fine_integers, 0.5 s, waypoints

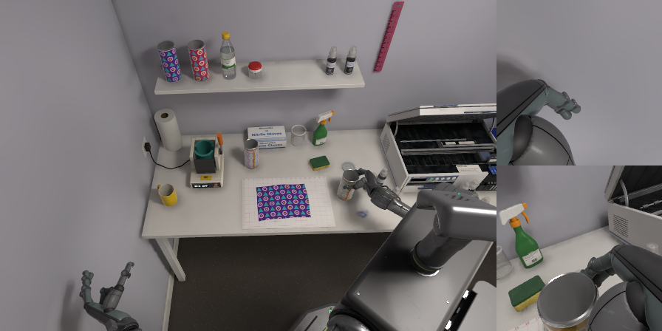R 440 -517 131, 70 9 -71, 13 -99 0, 74, tips 18 9 148, 28 100 149, 7 102 149, -12 48 78, -25 46 71. L 661 515 533, 76 -66 -2, -63 -73 28, 114, tips 18 13 147, 28 -124 148, 8 -124 149, -12 -47 79, -26 -46 71. Camera 114 465 1446, 45 -43 -79, -72 -70 -3
43982,-51691,13147,-28543,-1943,-11805,7412,1803,895,14791,2796,10012,14929,741,10163,14890,-1185,4794,7845,-2497,4637,7086,66081,51538,53286,18209,-3997,16037,11420,1789,1295,14690,2816,-12397,14847,761,-12444,14911,-1201,-4747,7904,-2561,-4630,7098

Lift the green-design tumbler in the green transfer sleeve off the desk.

44110,-51123,15208,-28437,-1955,-11842,5409,1999,4552,14200,2641,8252,14730,739,8220,14507,-1179,4783,7284,-2421,4745,6607,66158,49658,51975,18126,-3923,15338,10970,1789,795,14790,2815,-11898,14947,761,-11921,14910,-1208,-4755,7971,-2530,-4628,7077
